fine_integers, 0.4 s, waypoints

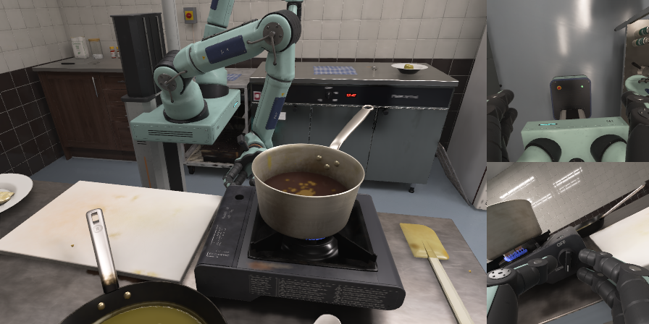R 370 -573 936, 3 -100 0, -86 -3 -52, 30, tips 0 -27 176, 15 25 178, -15 25 178. L 442 15 1237, 0 0 -100, 0 -100 0, 152, tips 0 92 177, 15 -91 178, -15 -91 178. Camera 508 -1233 1356, -19 87 -46, 98 20 -3
36969,-57269,93632,9264,-15867,16184,2981,0,-2711,17637,1517,2520,17772,-1517,2520,17772,44214,1525,123733,-31415,1,-4,15230,0,9204,17656,1517,-9064,17799,-1517,-9064,17799

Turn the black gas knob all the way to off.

37208,-59283,93177,9256,-16009,16183,2993,0,-2679,17628,1517,2559,17783,-1517,2559,17783,44221,1539,123722,-31415,-2,0,15230,0,9205,17655,1517,-9064,17799,-1517,-9064,17799
